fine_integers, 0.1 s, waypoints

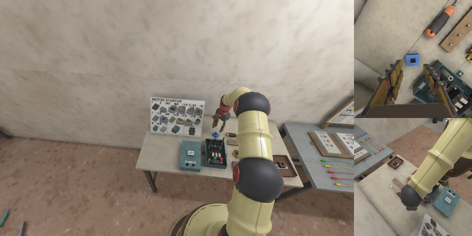R 707 -177 105, -1 0 -100, -86 -51 1, 50. Base. Camera 61 185 972, 66 -4 -75, -6 -100 0
70733,-17704,10536,27232,-15476,-141,4979,0,0,0

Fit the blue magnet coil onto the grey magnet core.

70731,-17671,7679,27393,-15283,-23,4978,37,61,3
